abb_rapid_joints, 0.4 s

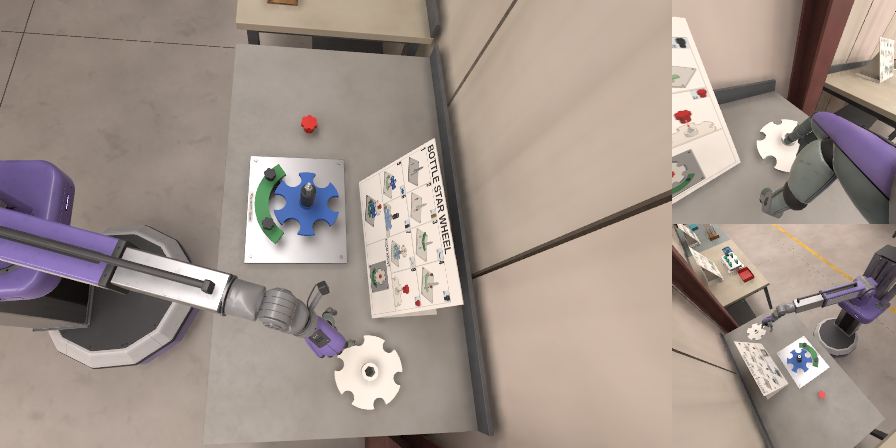R joints 20 92 192 -8 -47 55, 835 -267 124, 43 25 -87, 48 -88 -1, 43, tips 16 5 122, 15 90 122, 6 36 86, -8 31 78, -18 32 70. Torso joints 587. Base. Camera 702 -308 1054, 14 31 -94, 99 -9 12
MoveAbsJ [19.6,92.2,191.7,-7.8,-47.0,54.7], vmax, fine, tool0;
g_MoveTo 43.0;
Set_thumb [15.6,4.8,121.7];
Set_index [15.2,89.6,122.1];
Set_middle [6.2,36.0,86.2];
Set_ring [-8.4,31.1,77.9];
Set_little [-18.2,32.4,70.0];
Set_torso [586.6];
Set_base [0.0,0.0,0.0];

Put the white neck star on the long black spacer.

MoveAbsJ [23.8,90.4,247.3,-10.9,-46.0,57.2], vmax, fine, tool0;
g_MoveTo 43.1;
Set_thumb [15.5,4.4,121.9];
Set_index [15.2,89.3,122.2];
Set_middle [5.8,35.8,86.3];
Set_ring [-8.3,30.9,77.4];
Set_little [-17.9,32.4,70.3];
Set_base [-0.1,0.1,0.0];
